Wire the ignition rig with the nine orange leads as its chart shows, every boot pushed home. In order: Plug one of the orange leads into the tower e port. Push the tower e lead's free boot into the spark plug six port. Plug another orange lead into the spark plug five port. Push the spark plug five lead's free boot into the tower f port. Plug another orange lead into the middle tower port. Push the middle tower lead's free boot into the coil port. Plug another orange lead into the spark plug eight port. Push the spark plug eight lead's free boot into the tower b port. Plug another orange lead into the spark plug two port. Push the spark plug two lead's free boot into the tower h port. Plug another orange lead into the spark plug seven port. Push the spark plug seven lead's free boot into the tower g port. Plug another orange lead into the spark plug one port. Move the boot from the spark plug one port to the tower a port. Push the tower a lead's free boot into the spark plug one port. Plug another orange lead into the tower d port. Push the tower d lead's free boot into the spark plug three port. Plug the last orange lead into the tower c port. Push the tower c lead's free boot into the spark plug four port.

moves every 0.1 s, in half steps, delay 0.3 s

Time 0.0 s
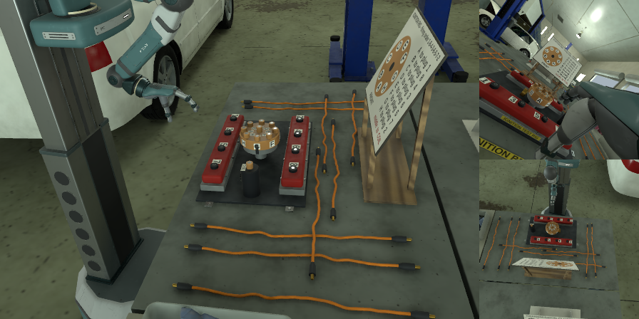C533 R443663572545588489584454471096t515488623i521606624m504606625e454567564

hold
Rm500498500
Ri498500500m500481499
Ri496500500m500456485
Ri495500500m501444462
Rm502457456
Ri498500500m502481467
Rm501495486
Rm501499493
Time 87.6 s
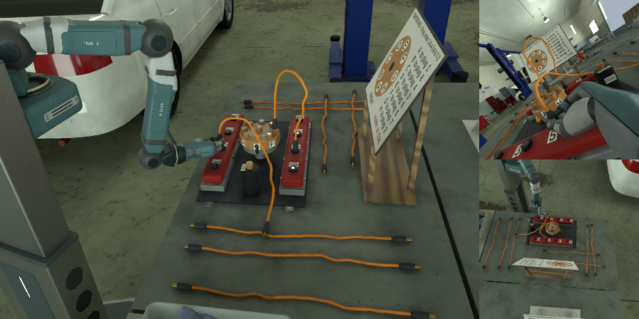C533 R473681555549523584587496451003t518534624i516558625m507545563e440587532

R502504504
R502502504t499531486i506468483
R501502501
hold
hold
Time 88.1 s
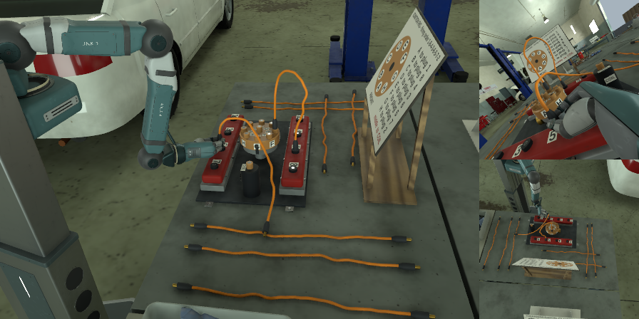C533 R473682555549523584587495451003t518534624i516558625m507545563e440588532

R501506501
hold
R503504503
R504502504
R504502504
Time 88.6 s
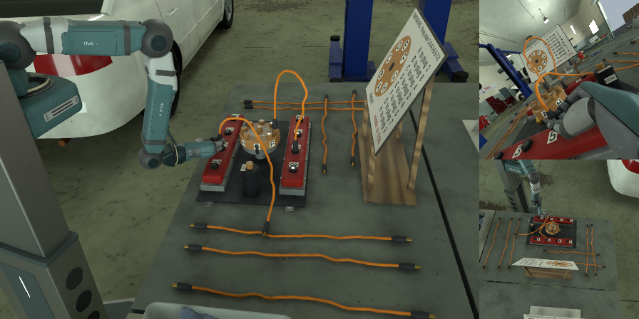C533 R473681555549523584587495451003t517534624i516558625m507545563e440588532

R506500503
hold
R506500500
R503498497
R501498496
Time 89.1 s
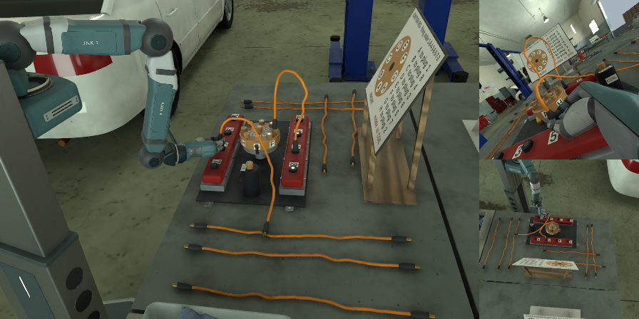C533 R474681555549523584587496451003t516534624i516558625m507545563e440587532

R498502496
R499504499
R500506500500500500500
R499506501
hold
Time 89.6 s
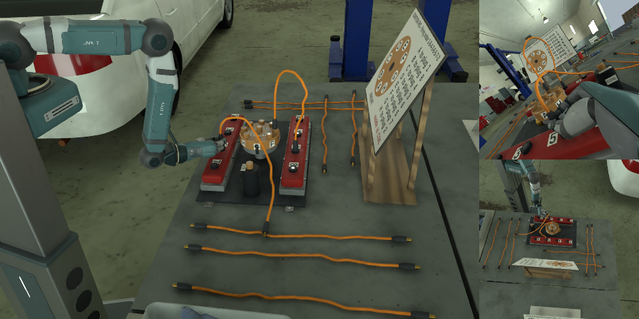C533 R474681555549523584587496450003t515534624i516558625m507545563e441587531

R497502500
R499500499
hold
hold
R499500499
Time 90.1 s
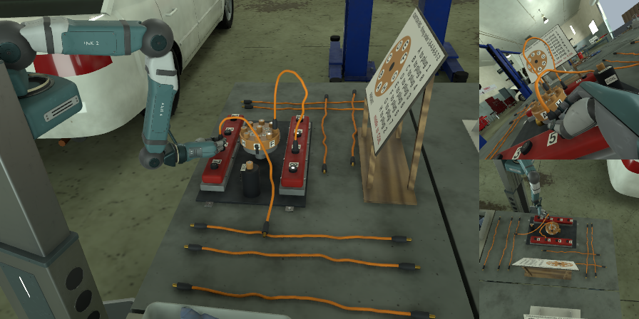C533 R474681554549523584587496450003t515534624i516558625m507545563e441587531

hold
hold
R500500500
R500502500
hold
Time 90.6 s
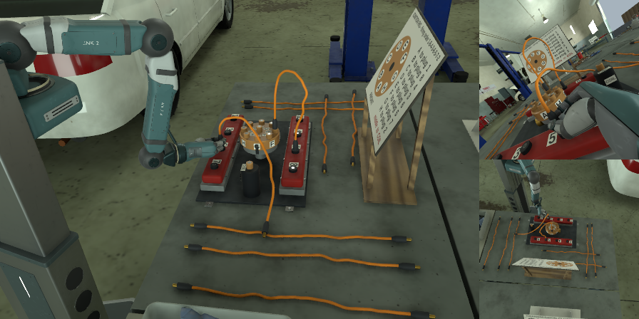C533 R474681554550523584587496450003t515534624i516558625m507545563e441587531

R500504500
hold
hold
hold
hold
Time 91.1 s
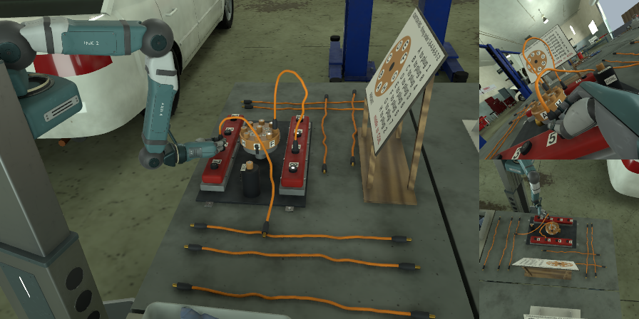C533 R474681554550523584587495450003t516534624i516558625m507545563e441587531

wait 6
R499502499
hold
R496500499
R493500499
R491498498
R493496499
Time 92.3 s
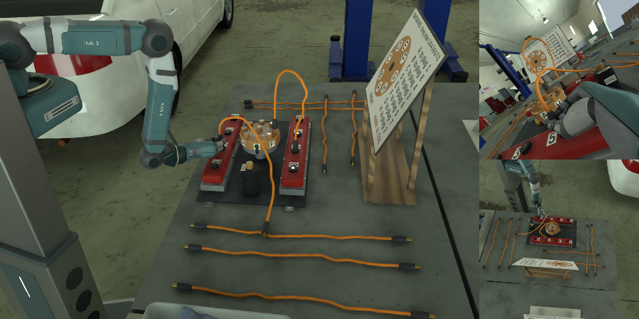C533 R473681554550523584586496450003t515534624i516558625m507545563e441587531

R501500501
R504504501
hold
R503506500
R501506501
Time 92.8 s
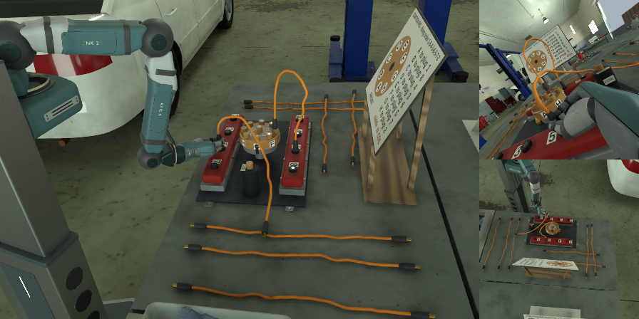C533 R473681554549523584587496450003t514534624i516558625m507545563e441587531

hold
R494502500
hold
R497502503
R497500506500498500500
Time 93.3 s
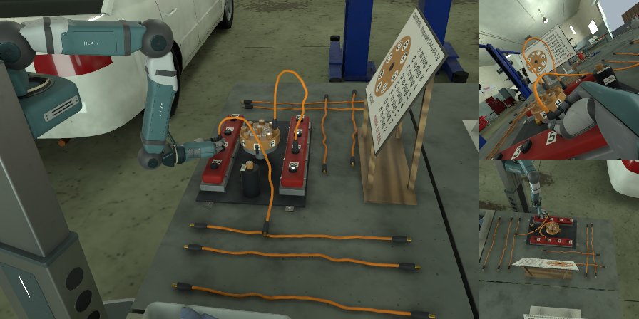C533 R473681554549523584587496450003t515534624i516558625m507545563e441587531

hold
R497500503
R500498503
R502500504t505531486
R501502501
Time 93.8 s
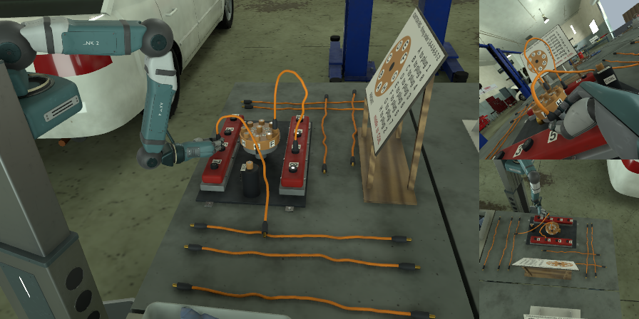C533 R472681555549523584587495451002t513534624i516558625m507545563e440587532

R500504500
R499504499
R500504500
R500504500t506531486i506469483
hold
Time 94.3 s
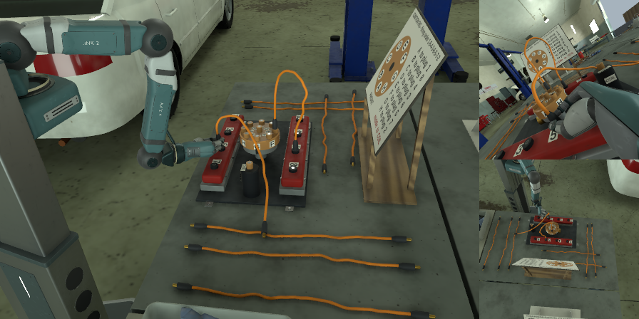C533 R472681555549523584587496451002t513534624i516558625m507545563e440587532

R499506501
R500506500
R500506500
hold
R499506501
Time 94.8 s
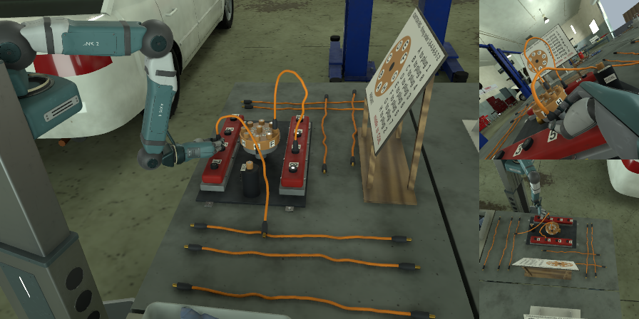C533 R472682555549523584587495451003t514534624i517558625m507545563e440588532

hold
hold
hold
R501502499497500503500
R504498498
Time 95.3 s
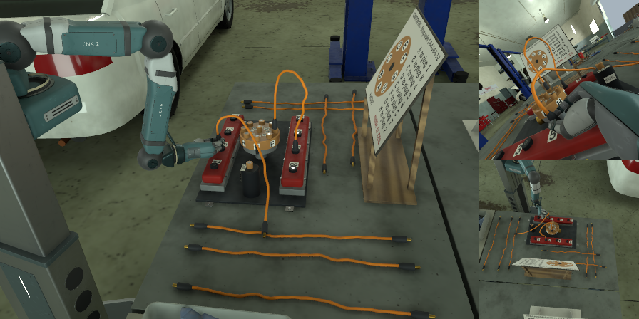C533 R472682555549523584587495451003t515534624i517558625m507545563e440588532

R504494498t506531486i506469484
R501490499
R500492500
hold
hold
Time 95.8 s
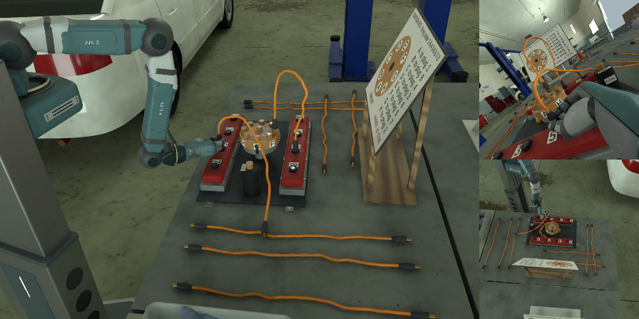C533 R473681555549524584587496451003t516533624i516558625m507545563e441586532

hold
hold
Rt500532485i506470484
hold
hold
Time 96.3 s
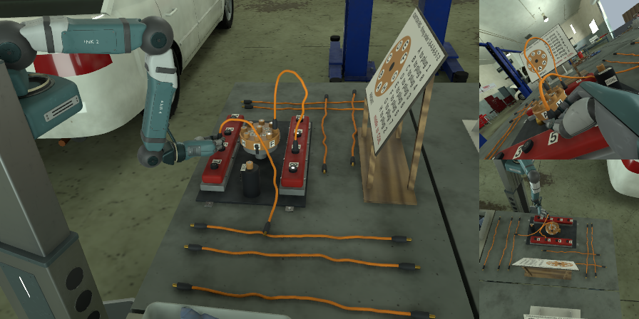C533 R473680555549524584587496451003t519533624i516558625m507545563e441586532

hold
hold
hold
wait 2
R503498497497500495500
R505498494497500492500t499531486i506469484
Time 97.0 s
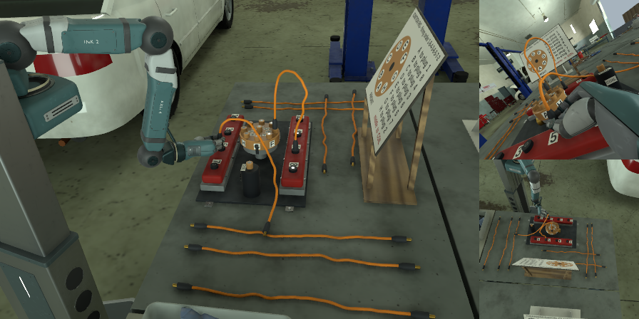C533 R473680555549524584587496451003t519533624i516558625m507545563e441586532

R504500496497500495500
R501504499
R500504500
R500506500
R500506500
